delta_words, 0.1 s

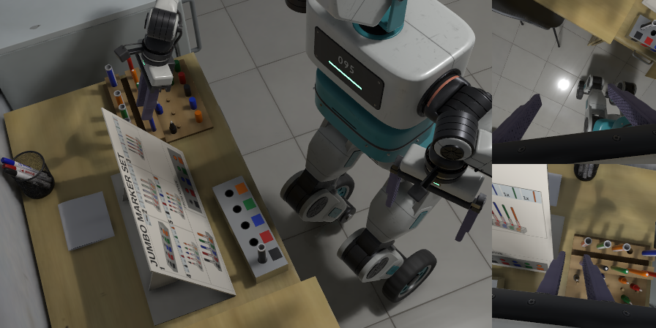R -318 1236 974, -31 94 -12, -36 0 93, 34. L 269 1092 584, 0 100 0, -84 0 54, 128. Base. Camera 1398, -5 84 55, 100 6 0

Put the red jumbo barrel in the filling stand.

R left 39 down 18 away 8 tipaway 0 L right 0 tipaway 0 B500500500
